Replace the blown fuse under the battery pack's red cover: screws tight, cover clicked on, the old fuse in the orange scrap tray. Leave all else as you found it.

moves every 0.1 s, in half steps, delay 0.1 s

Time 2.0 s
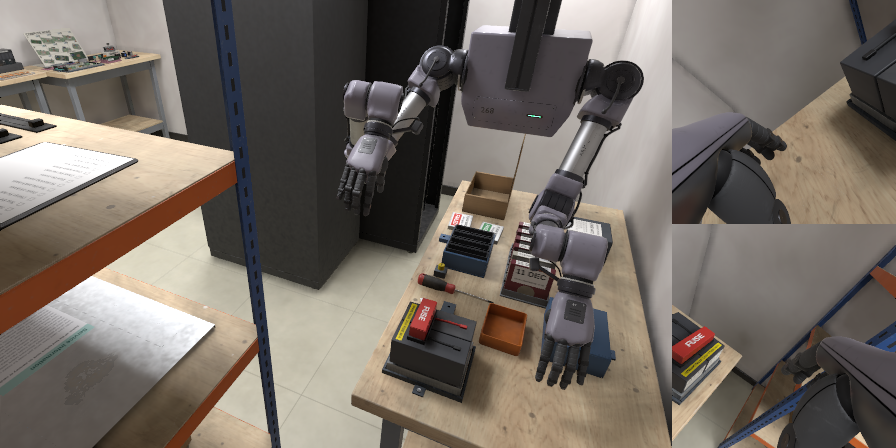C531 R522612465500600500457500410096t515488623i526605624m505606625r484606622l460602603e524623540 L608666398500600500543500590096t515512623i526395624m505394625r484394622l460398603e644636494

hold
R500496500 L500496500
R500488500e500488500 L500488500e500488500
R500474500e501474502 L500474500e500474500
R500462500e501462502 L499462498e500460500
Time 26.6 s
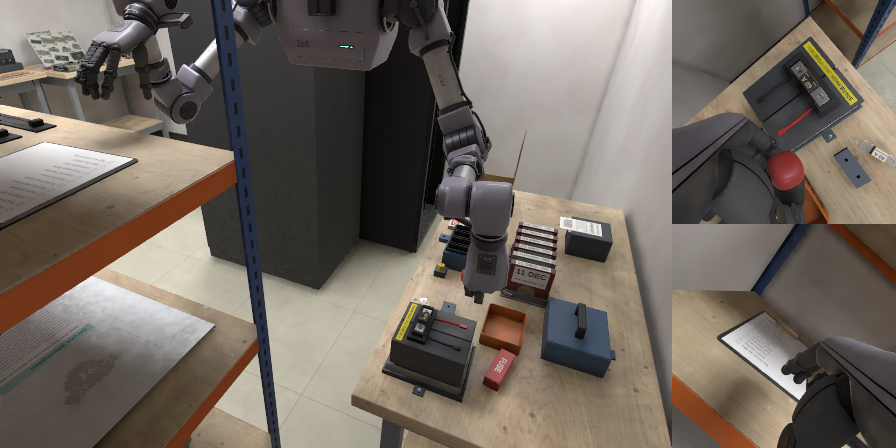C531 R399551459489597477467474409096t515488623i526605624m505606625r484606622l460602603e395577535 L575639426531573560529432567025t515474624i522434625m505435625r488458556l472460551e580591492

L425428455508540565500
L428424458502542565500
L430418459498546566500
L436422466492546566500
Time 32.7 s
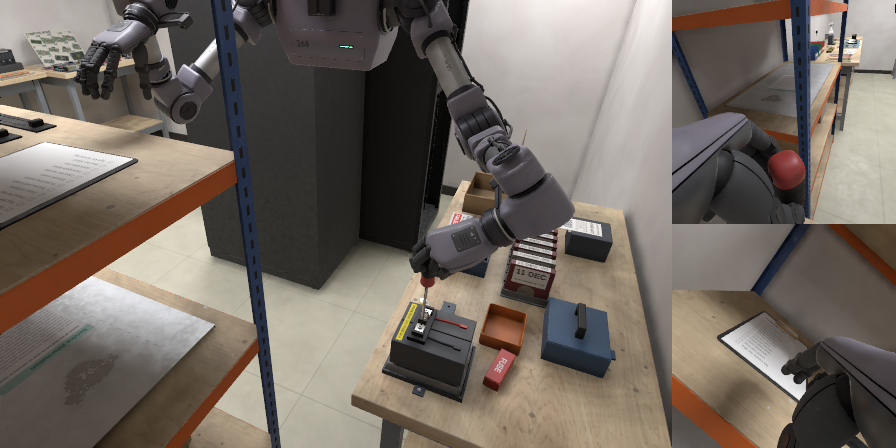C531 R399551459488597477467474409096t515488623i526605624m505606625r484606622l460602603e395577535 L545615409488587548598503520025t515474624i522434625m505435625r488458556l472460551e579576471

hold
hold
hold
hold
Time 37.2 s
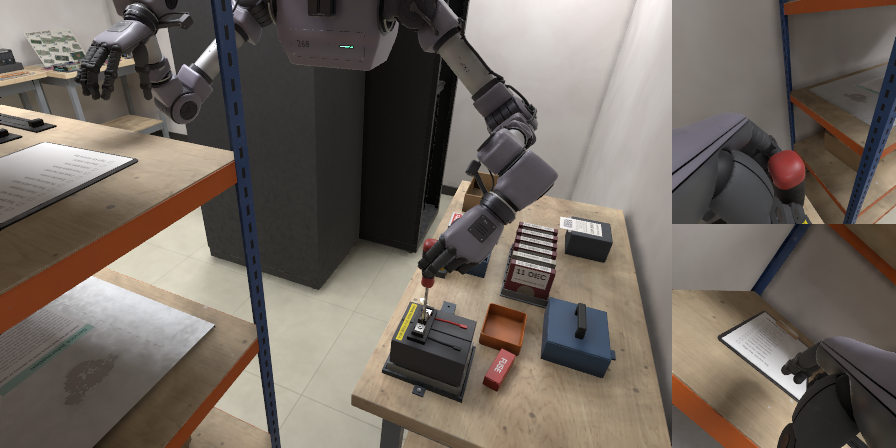C531 R399551459489597477467474409096t515488623i526605624m505606625r484606622l460602603e395577535 L545615410462587532567501575025t515474624i522434625m505435625r488457556l472460551e604576493

L488492495501620502500
L489490499503584501500
L494492502502538499500
L501498504
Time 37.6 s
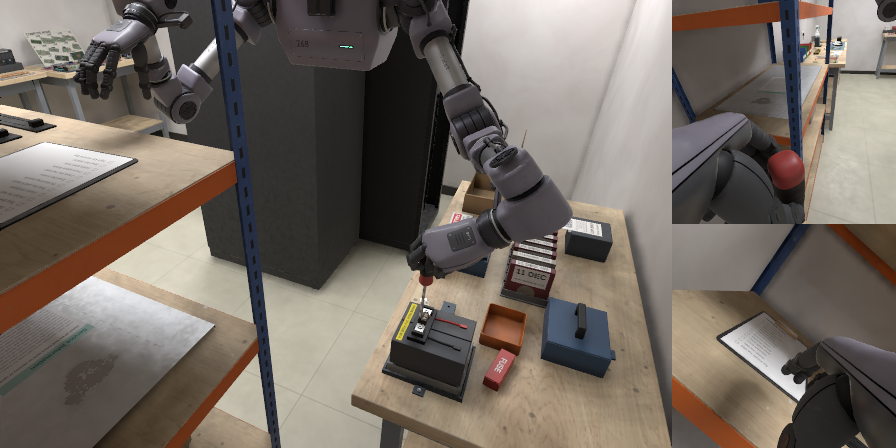C531 R399551459488597477467474409096t515488623i526605624m505606625r484606622l460602603e395577535 L544614409490586549599502517025t515474624i522434625m505435625r488457556l472460551e576575468

hold
hold
hold
hold
L499506498
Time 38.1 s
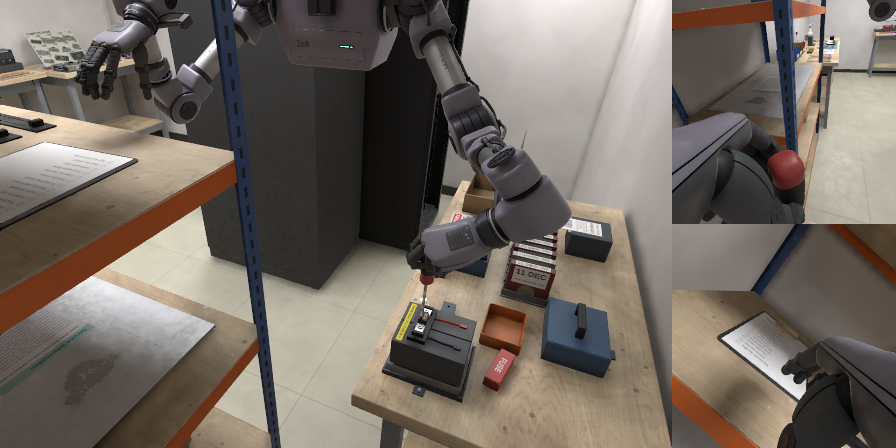C531 R399551459489597477467474409096t515488623i526605624m505606625r484606622l460602603e395577535 L545614410491587549599501515025t515474624i522434625m505435625r488457556l472460551e574574467

L499514498
L499518498
L500516500
L500514500
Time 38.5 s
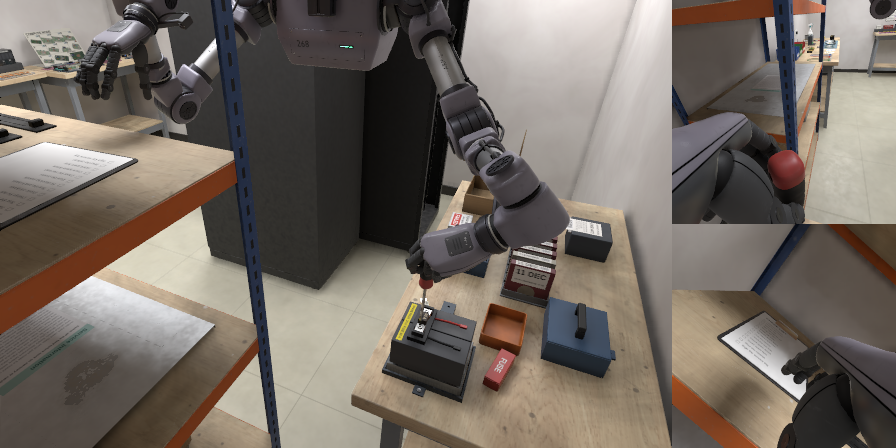C531 R399551459489597477467474409096t515488623i526605624m505606625r484606622l460602603e395577535 L545617410491586549599501515025t515474624i522434625m505435625r488457556l472460551e573574467

L502514499500492500500
L506510498500452500500
L511510503499408498500
L514508512500384500500
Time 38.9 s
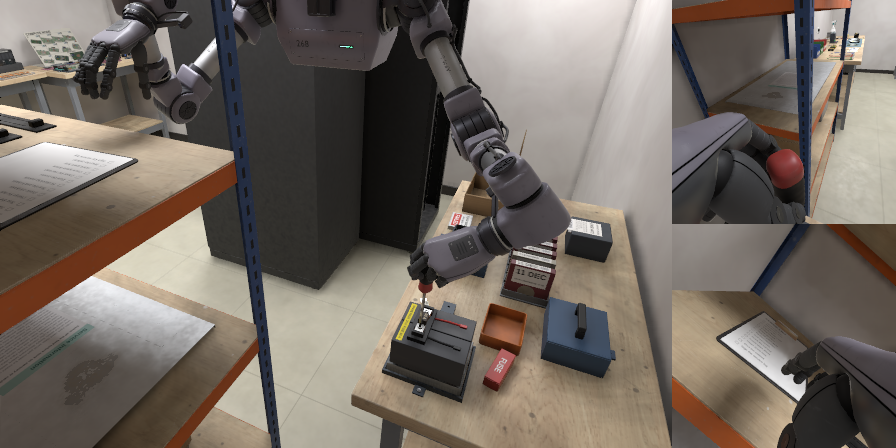C531 R399551458489597477467474409096t515488623i526605624m505606625r484606622l460602603e395577535 L545618408481587546593501536025t516474624i522434625m505435625r488457556l472460551e577576470

L509508516501382502500
L503508516501392502500
L500508515499402503500
L499508515499406503500
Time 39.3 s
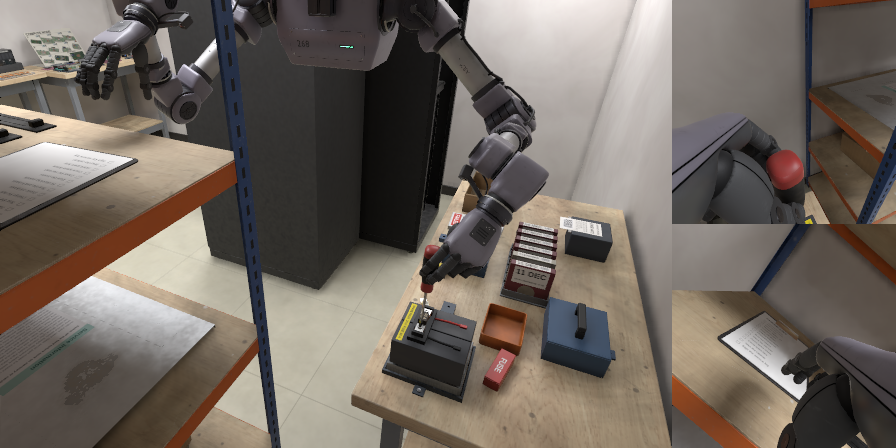C531 R399551459489597477467474409096t515488623i526605624m505606625r484606622l460602603e395577535 L546618409454587519539500592025t516474624i522434625m505435625r488457556l472460551e605578497

L496506514499410503500
L495506512498406501500
L497506511498398501500
L497506511500390500500
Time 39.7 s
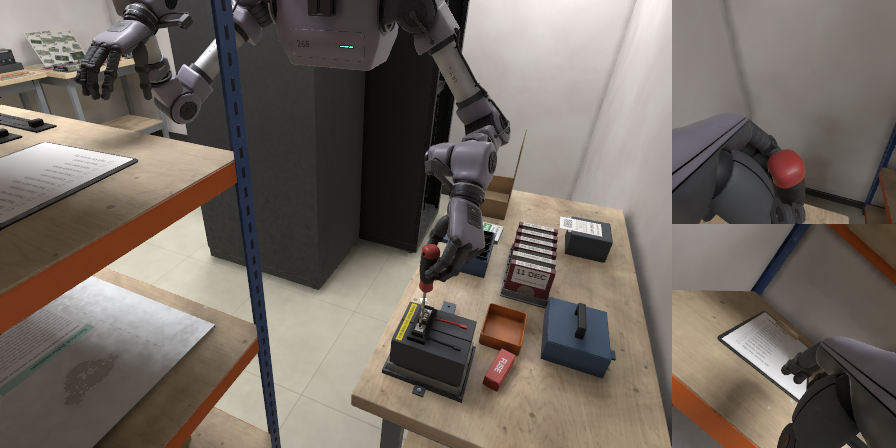C531 R399551459489597477467474409096t515488623i526605624m505606625r484606622l460602603e395577535 L546618410452587486475502597025t516474624i522434625m505435625r488457556l472460551e598589514

L495506510500384500500
L490506509500380500500
L488506508500380500500
L487506506502380499500
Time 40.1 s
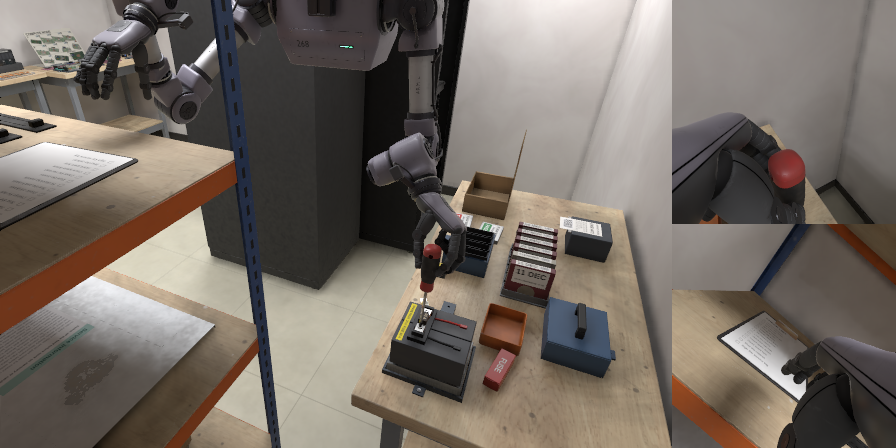C531 R399551459489597477467474409096t515488623i526605624m505606625r484606622l460602603e395577535 L546618410477586455412501548025t516474624i522434625m505435625r488457556l472460551e559605520

L487506504502378499500
L486506502501380497500
L492500501501434497500
L499490503502510499500
